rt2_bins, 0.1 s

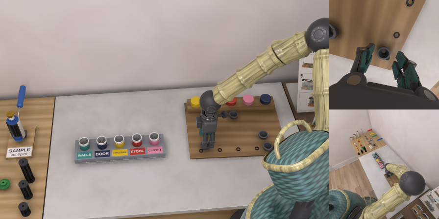R 619 -180 70, 0 0 -100, -86 52 0, 58. Base. Camera -207 633 1551, 54 -39 -75, -59 -81 0

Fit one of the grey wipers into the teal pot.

0 128 128 123 128 128 128 123 128 128 128
